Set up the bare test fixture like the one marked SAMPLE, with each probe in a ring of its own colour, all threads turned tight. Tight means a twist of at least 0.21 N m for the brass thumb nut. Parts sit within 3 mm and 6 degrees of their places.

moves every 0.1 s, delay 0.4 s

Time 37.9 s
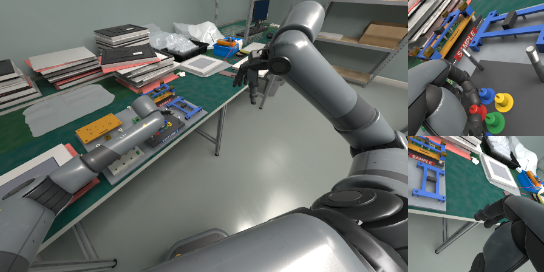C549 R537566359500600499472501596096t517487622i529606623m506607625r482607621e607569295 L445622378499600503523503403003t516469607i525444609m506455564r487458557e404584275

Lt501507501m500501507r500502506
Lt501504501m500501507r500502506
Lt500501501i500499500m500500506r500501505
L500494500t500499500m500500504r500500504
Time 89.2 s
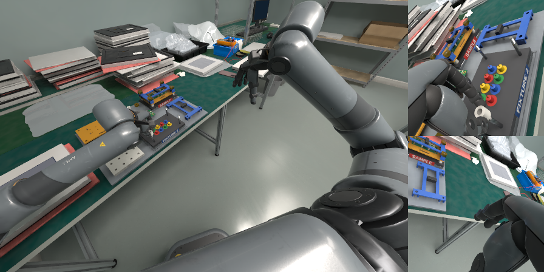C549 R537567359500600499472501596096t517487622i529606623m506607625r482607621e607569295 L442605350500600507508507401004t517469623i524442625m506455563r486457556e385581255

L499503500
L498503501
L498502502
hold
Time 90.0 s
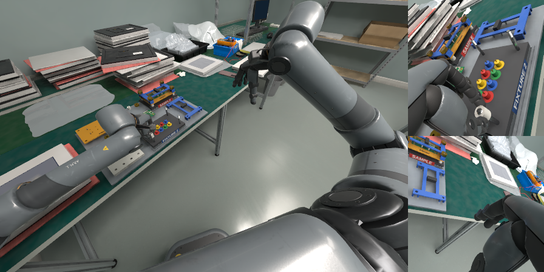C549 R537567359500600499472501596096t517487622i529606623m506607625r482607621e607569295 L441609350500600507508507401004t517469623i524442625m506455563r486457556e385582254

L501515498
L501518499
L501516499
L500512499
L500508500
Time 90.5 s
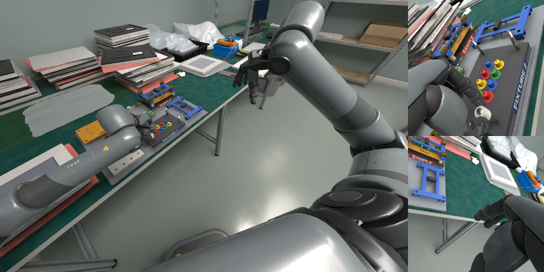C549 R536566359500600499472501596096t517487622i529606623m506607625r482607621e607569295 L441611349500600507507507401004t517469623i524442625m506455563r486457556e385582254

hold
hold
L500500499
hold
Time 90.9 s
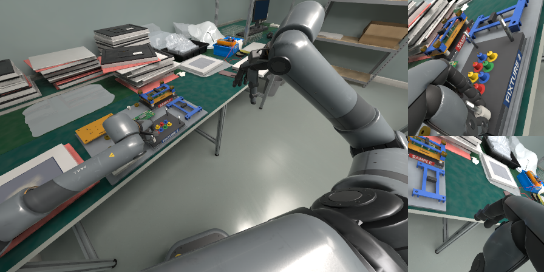C549 R537566359500600499472501596096t517487622i529606623m506607625r482607621e607569295 L441617349500600507508507401004t517469623i524442625m506455563r486457556e385584252

hold
hold
Lt501495499i500505498
L500500500t500501500i500501500
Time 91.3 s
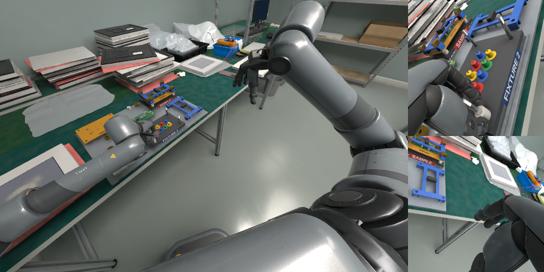C549 R537566359500600499472501596096t517487622i529606623m506607625r482607621e607569295 L441618349500600507508507401004t517469623i524442625m506455563r486457556e385584252

Li500499500
Lt500502500i500499500
Lt500502500i500498500
Lt500503500i500497500
Lt500509500i501490499m500501504r500501504
Lt501510500i501492499m500502507r500503506
Lt500509500m500502507r500502507
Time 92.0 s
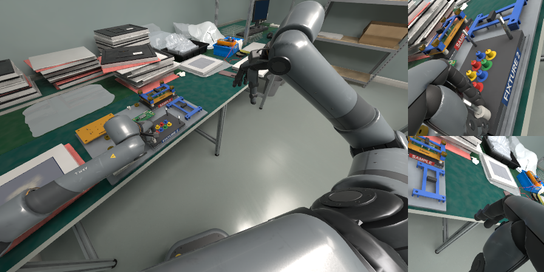C549 R537566359500600499472501596096t517487622i529606623m506607625r482607621e607569295 L441618349500600507508507401007t517471623i525440625m506455563r486457556e385585252

Lt500506500i500498500m500500506r500501506
L500495500t500499500m500499505r500500504
L500486500t500495500r500500503
L500477500m500500502
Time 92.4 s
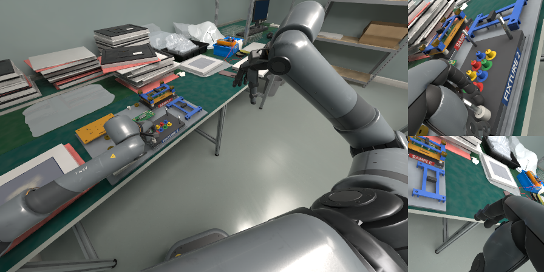C549 R537566359500600499472501596096t517487622i529606623m506607625r482607621e607569295 L441618349500600507508507401018t517479623i525432624m506457568r487459561e385585252

L500473500
L496474501
L488479503
L483485505
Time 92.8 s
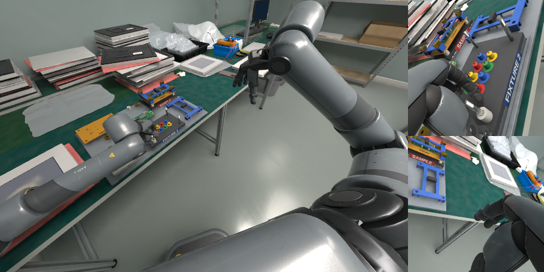C549 R537566359500600499472501596096t517487622i529606623m506607625r482607621e607569295 L441614349500600507508507401019t517479623i526431625m506456574r487460566e385583253

L483492505
L488496503
L495499501
L499500500
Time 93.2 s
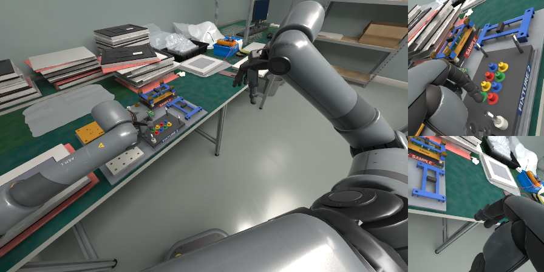C549 R536566359500600499472501596096t517487622i529606623m506607625r482607621e607569295 L438604350500600507507507401017t517477623i526431625m506456575r487460567e383579254

hold
hold
B504500501
B514500501
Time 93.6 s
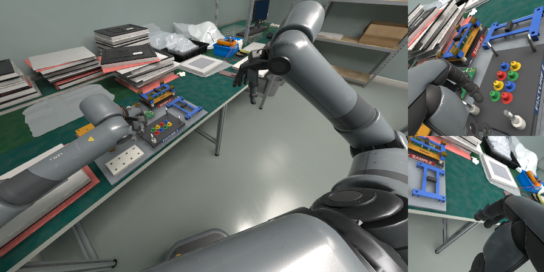C549 R537566359500600499472501596096t517487622i529606623m506607625r482607621e607569295 L434602351500600507507507401017t517477623i526431625m506456575r487460567e382578253

B529500501
B543500501
B553500501
B557500502
B557500502
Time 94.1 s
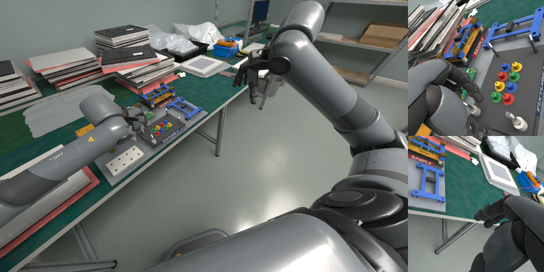C548 R536566359500600500472500596096t517487622i529606623m506607625r482607621e606569298 L434602352500600508507508401017t517477623i526431625m506456575r487460567e381578256

B552500501
B542500501
L501499499 B529500500
R502498497 B514500500
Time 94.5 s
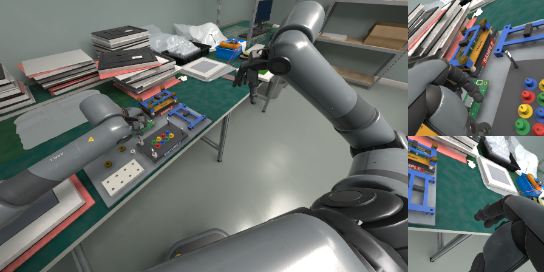C549 R537567359500600499472501596096t517487622i529606623m506607625r482607621e606569297 L434603351500600507508507401017t517477623i526431625m506456575r487460567e381578255

hold
hold
R500499498
hold
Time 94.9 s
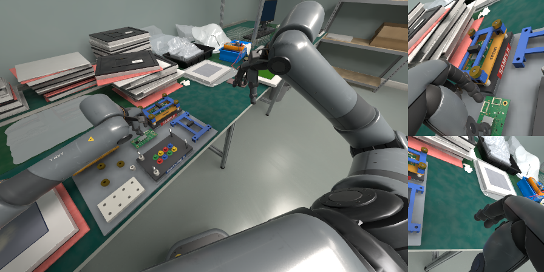C549 R537567359500600499472501596096t517487622i529606623m506607625r482607621e607568294 L435603351500600506507506400017t517477623i526431625m506456575r487460567e383578252

hold
hold
hold
hold
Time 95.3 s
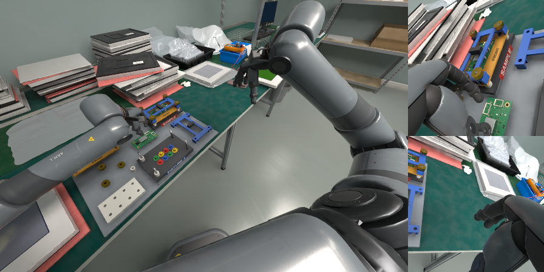C549 R537566359500600499472501596096t517487622i529606623m506607625r482607621e607569295 L434602352500600507507507401017t517477623i526431625m506456575r487460567e382578253

hold
L498493493500496500500
L497487484500492500500
L494491471500485500500
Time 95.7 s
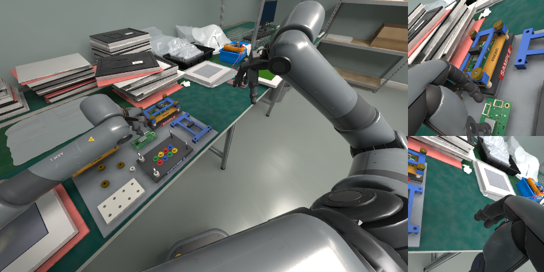C549 R537566359500600499472501596096t517487622i529606623m506607625r482607621e607569295 L434602351500600507508507401017t517477623i526431625m506456575r487460567e382578253

L492499461500479500500
L490506457500477500500
L490512456499477500500
L490519457499477501500
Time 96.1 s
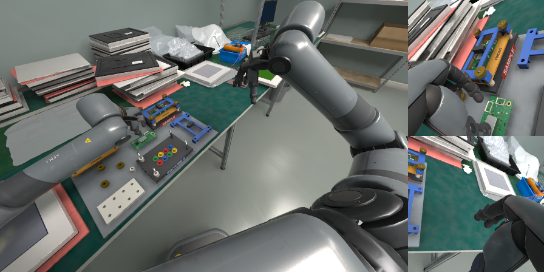C549 R537567359500600499472501596096t517487622i529606623m506607625r482607621e607569294 L433599347499600507516507402017t517477623i526431625m506456575r487460567e381577250

L492524461499479501500e499508481
L494528469499483500500
L495529477499488500500
L497525487499493500500
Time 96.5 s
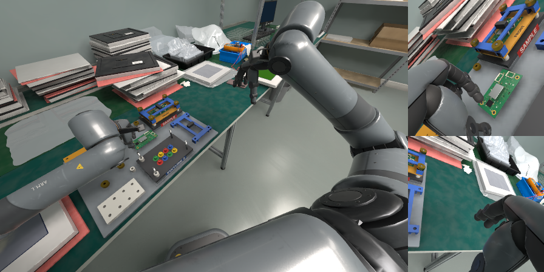C549 R537566359500600499472501596096t517487622i529606623m506607625r482607621e607569295 L429603329497600507547507412017t517477623i526431625m506456575r487460567e379581240

L499519495
L500511499
hold
hold
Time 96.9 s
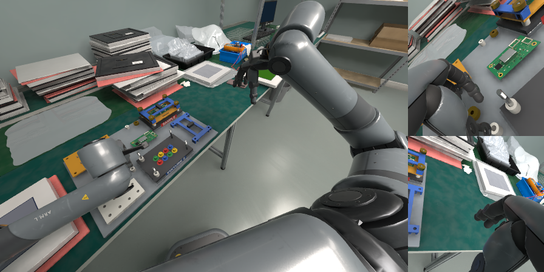C549 R537566359500600499472501596096t517487622i529606623m506607625r482607621e607569295 L426614317496600506566507425017t517477623i526431625m506456575r487460567e379585233

hold
L501505500
L501511500
L500513499
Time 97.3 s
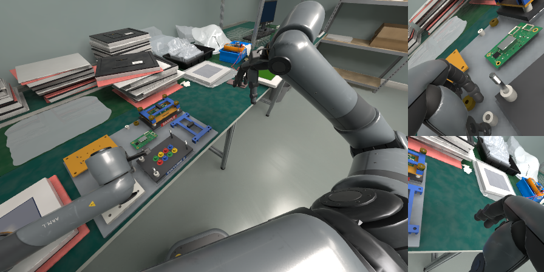C549 R537566359500600499472501596096t517487622i529606623m506607625r482607621e607569295 L426618316496600505566507426017t517477623i526431625m506456575r487460567e379585233

L500511499
hold
L500502500
hold
hold
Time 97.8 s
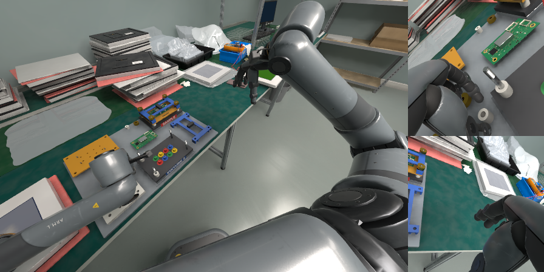C549 R537566359500600499472501596096t517487622i529606623m506607625r482607621e607569294 L426622316496600505566507426017t517477623i526431625m506456575r487460567e380587231

Lt500499500i500501500
Lt500497500i500504500
hold
Lt500497500i500504500
Lt500497500i500504500
Lt500497500i500504500
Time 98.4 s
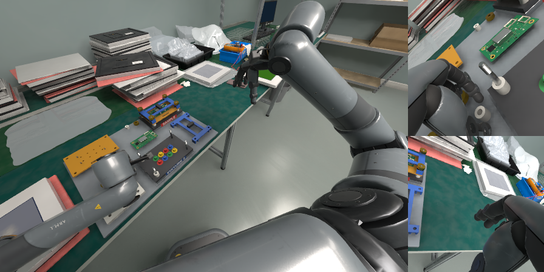C549 R537566359500600499472501596096t517487622i529606623m506607625r482607621e607569294 L426623316496600505566507426015t517476623i525432625m506456575r487460567e380587231

Lt500497500i500504500
Lt500497500i500504500
Lt500497500i500504500
Lt500499500i500502500
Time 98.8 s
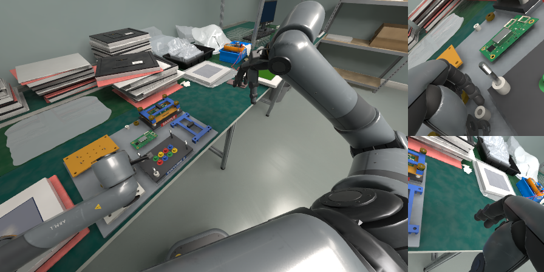C549 R537566359500600499472501596096t517487622i529606623m506607625r482607621e607569294 L426623316496600505566507426009t517473623i525437625m506456575r487460567e380587231

Lt500498500i500503499
Lt500494498i499506497m500500497r500500498
L500498500t501490497i499509496r500500497
L500487500i499508497m500500497e498495504
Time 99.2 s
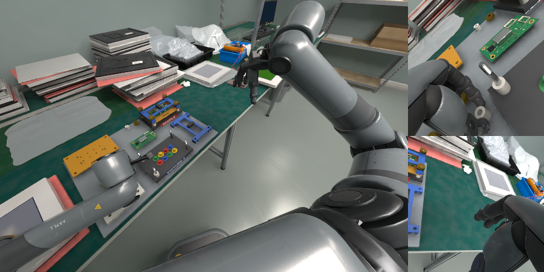C549 R537566359500600499472501596096t517487622i529606623m506607625r482607621e607569294 L426623316496600505566507426006t517471623i525440625m506456575r487460567e380587231

L502474501500501500500m500500497r500500497e497492509
L508462504500504500500m500500497r500500497e500494515
L516455507500507500500m500500497e511512521
L525456511500512500500i499509497m500500497r500500497e518519529
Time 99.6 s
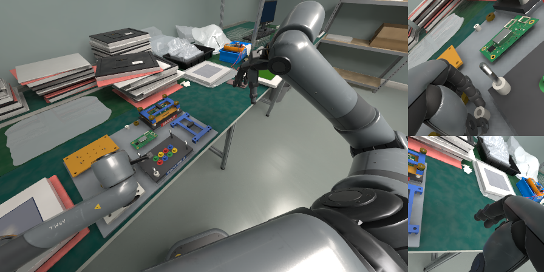C549 R537566359500600499472501596096t517487622i529606623m506607625r482607621e607569294 L426621316496600505566507426004t516470623i525442624m506456572r487460564e380586232

L533463514500516500500e517510536
L540471518500520500500m500500497r500499497
L545478520500522500500
L547486520500523500500
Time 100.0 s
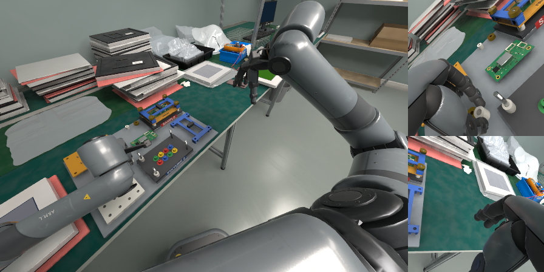C549 R537566359500600499472501596096t517487622i529606623m506607625r482607621e607569295 L433604319497600506558507419004t516469623i525441624m506456568r487459561e383589241

L549492520501524500500m500499498r500499498
L549498520501524499500
L549503520500524499500
L545508519500522499500e515496521
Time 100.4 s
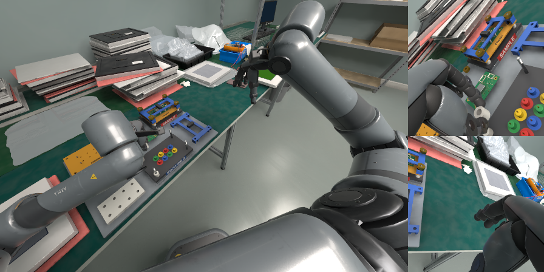C549 R537566359500600499472501596096t517487622i529606623m506607625r482607621e607569295 L451594326498600506530507405004t516469623i525441624m506456565r487459558e390588257

L540512517501519499500e513497516
L527514512501514499500
L516515507501508499500
L506510503500503499500
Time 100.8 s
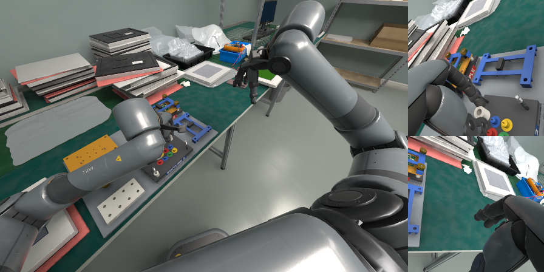C549 R537566359500600499472501596096t517487622i529606623m506607625r482607621e607569295 L472594335500600506496506400004t516469623i525441624m506455564r486458556e398586268

L501504500
hold
hold
L500505500
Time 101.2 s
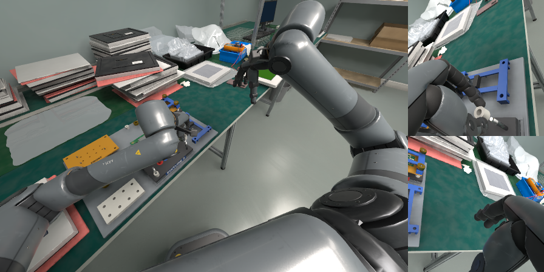C549 R537566359500600499472501596096t517487622i529606623m506607625r482607621e607569295 L481599338501600507482507402004t516469623i525441624m506455564r486458556e401587271

L499509500
L499508500
L499506500t503491498r500499500
L500505500
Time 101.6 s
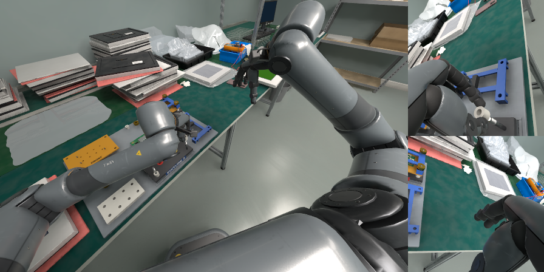C549 R537566359500600499472501596096t517487622i529606623m506607625r482607621e607569295 L481600338501600507482507402004t516469623i525441624m506455564r486458556e401587270

L500505500
hold
hold
hold
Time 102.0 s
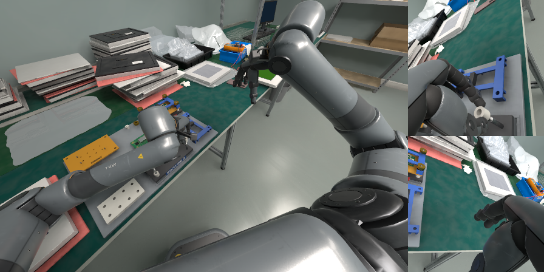C549 R537566359500600499472501596096t517487622i529606623m506607625r482607621e607569295 L480603338501600507482507402005t517469623i525441624m506455564r486457556e400588269

L501505499
L501509498
L500509499
L500506500
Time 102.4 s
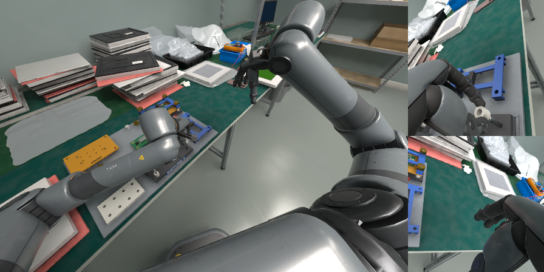C549 R537566359500600499472501596096t517487622i529606623m506607625r482607621e607569295 L480604338502600507482507402005t517469623i525441624m506455564r486457556e400589269

L500504500
L500502500
L499502501
hold
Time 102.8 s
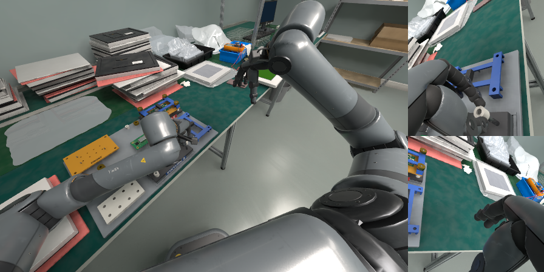C549 R537566359500600499472501596096t517487622i529606623m506607625r482607621e607569294 L480607338501600507482507402004t517469623i525441624m506455564r486457556e400590267

hold
L500500501
hold
hold
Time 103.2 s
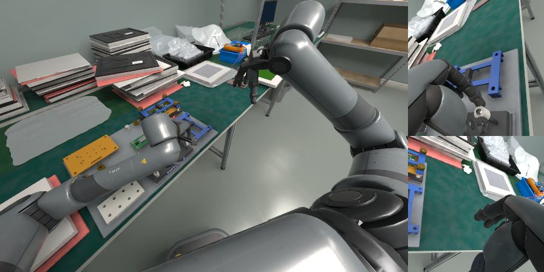C549 R537566359500600499472501596096t517487622i529606623m506607625r482607621e607569295 L480608338502600507482507402004t517469623i525441624m506455564r486457556e400590267

L500507499
L501515498
L501519498
L501516499
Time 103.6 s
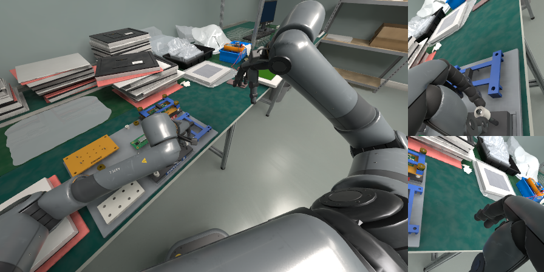C549 R537566359500600499472501596096t517487622i529606623m506607625r482607621e607569295 L480608339502600507482507402004t517469623i525441624m506455564r486457556e400590267

L500512499
L500508499
hold
hold
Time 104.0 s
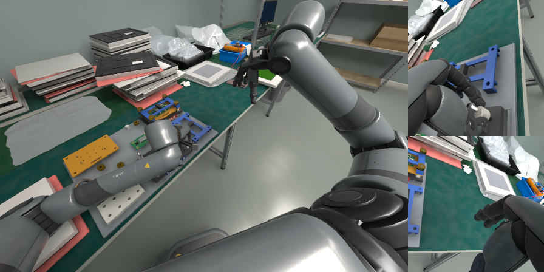C549 R537566359500600499472501596096t517487622i529606623m506607625r482607621e607569294 L480615338501600507482507402004t517469623i525441624m506455564r486457556e400593265

hold
Lt501496499i500505499
Lt500501500i500501500
Li500499500
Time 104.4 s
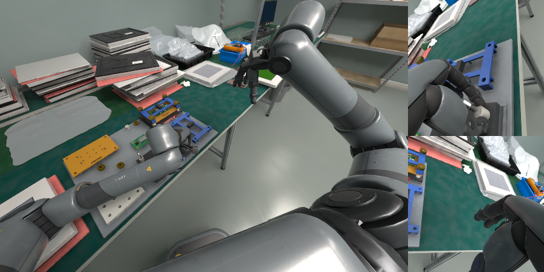C549 R537566359500600499472501596096t517487622i529606623m506607625r482607621e607569294 L480617338502600507482507402004t517469623i525441624m506455564r486457556e400593264

Lt500502500i500499499
L500500500t500502500i500498499
Lt500503500i500498500
Lt500505500i501493500m500501504r500502504
Lm500500506r500503506
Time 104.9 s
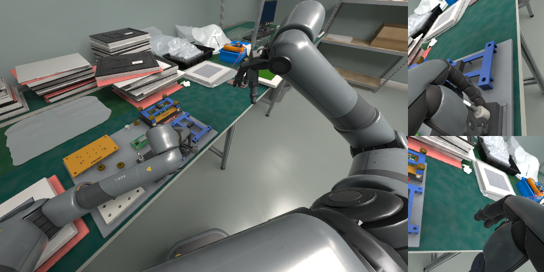C549 R537566359500600499472501596096t517487622i529606623m506607625r482607621e607569295 L480617338502600507482507402007t517470623i525439625m506455564r486457556e400593264

Li500495500m500500506r500503507
Li500498501m500500506r500501506
L500493500t500501501m500500505r500500504
L500482500m500500504
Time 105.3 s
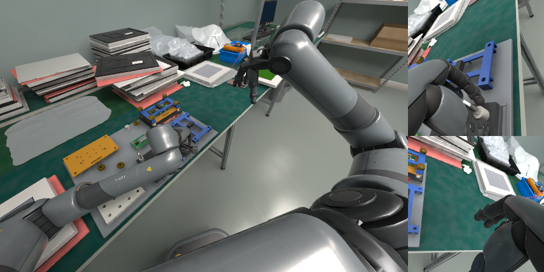C549 R537566359500600499472501596096t517487622i529606623m506607625r482607621e607569295 L480617338502600507482507402014t517475623i525433624m506456567r487459560e400594264

L500472500m500500502r500500501
L500467500r500500501e499486512
L490469505
L473476513500499500500
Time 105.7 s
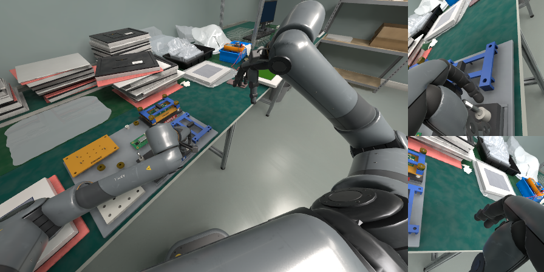C549 R537566359500600499472501596096t517487622i529606623m506607625r482607621e607569295 L480614338502600507482507402016t517477624i525431625m506456574r487460566e400593265

L459486520
L452494523500499500500
L450499523500498500500
L450503523
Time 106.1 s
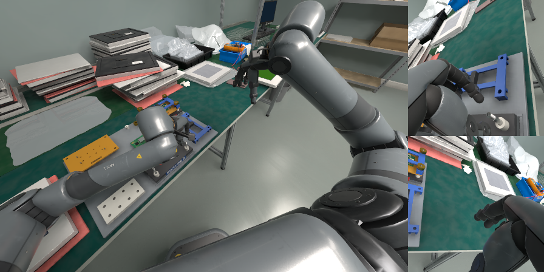C549 R537566359500600499472501596096t517487622i529606623m506607625r482607621e607569295 L475601341501600507483507402016t517477624i525431625m506456574r487460566e397587268

L451505523500498500500
L451506523500498500500
L451507523501498501500
L451508523501498501500
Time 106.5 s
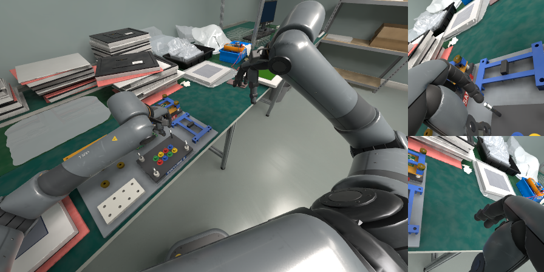C549 R537566359500600499472501596096t517487622i529606623m506607625r482607621e607569295 L455600351502600507485507401016t517477624i525431625m506456574r487460566e390583262

L451510522500498500500
L452510523500498500500
L452512523501498500500
L452513522501498500500e499494503
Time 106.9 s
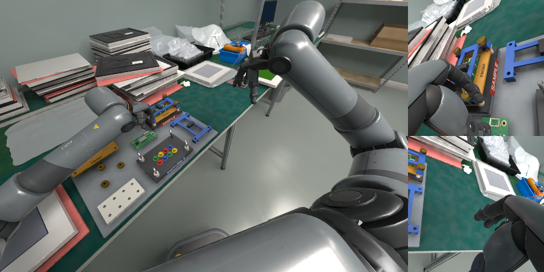C549 R537566359500600499472501596096t517487622i529606623m506607625r482607621e607569295 L434603361501600507487507401016t517477624i525431625m506456574r487460566e387581258

L455516520500498501500e501494506
L459518519500498501500
L470520514
L483520508
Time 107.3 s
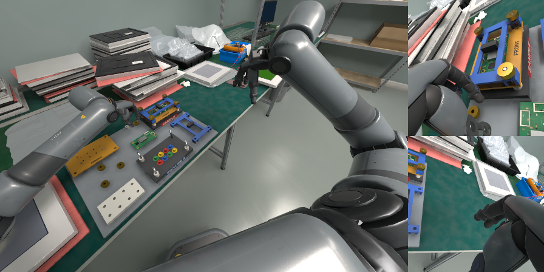C549 R537566359500600499472501596096t517487622i529606623m506607625r482607621e607569294 L413608371502600507490507401016t517477624i525431625m506456574r487460566e386579259

L493515503
hold
hold
L501500500
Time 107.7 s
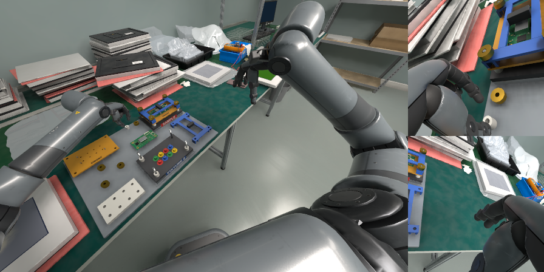C549 R537567359500600499472501596096t517487622i529606623m506607625r482607621e607569294 L400616378501600506491506401016t517477624i525431625m506456574r487460566e388579261

hold
L500503500
L499508500
L499512500
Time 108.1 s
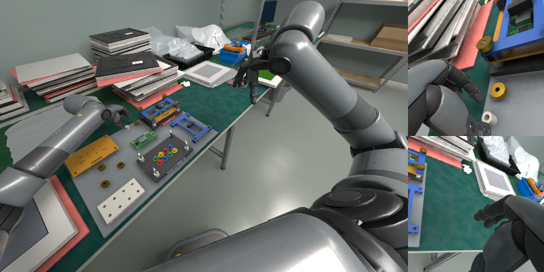C549 R537567359500600499472501596096t517487622i529606623m506607625r482607621e607569294 L399618378501600507492507401016t517477624i525431625m506456574r487460566e388579262

L500512500
L500509500
hold
hold
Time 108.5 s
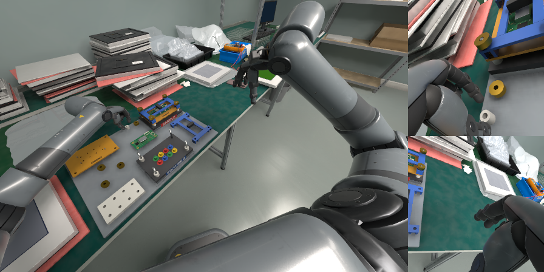C549 R537567359500600499472501596096t517487622i529606623m506607625r482607621e607569294 L399621378501600507492507401016t517477624i525431625m506456574r487460566e389581262

hold
Lt500496500i500504500
Lt500494500i499506500
Li499506500
